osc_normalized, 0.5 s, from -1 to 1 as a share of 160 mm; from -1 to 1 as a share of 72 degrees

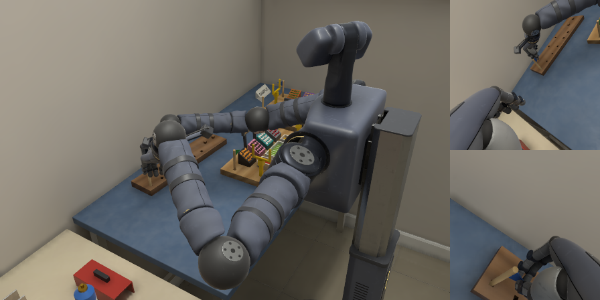R 702 50 108, 0 0 -100, 100 -9 0, 0, tips 15 41 124, 24 54 125, 7 52 125, -10 42 56, -22 42 51. L 380 330 322, 0 0 -100, -87 50 0, 96, tips 15 9 124, 21 -103 125, 4 -103 125, -12 -104 122, -27 -99 105. Base. Camera -245 1009 976, 46 -71 -53, -85 -52 -3

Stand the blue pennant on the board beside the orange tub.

[-0.034, -0.107, 0.427, 0.000, 0.000, 0.000, 1.00, 0.000, 0.000, 0.000, 0.000, 0.000, 0.000, 0.000, 0.000, 0.000, 0.000, 0.000, 0.000, 0.000, 0.000, 0.000, 0.000, 0.000, 0.000, 0.000, 0.000, 0.000, -1.00, 0.000, 0.000, 0.000, 0.000, 0.000, 0.000, 0.000, 0.000, 0.000, 0.000, 0.000, 0.000, 0.000, 0.000, 0.000, 0.000, 0.000, 0.000]
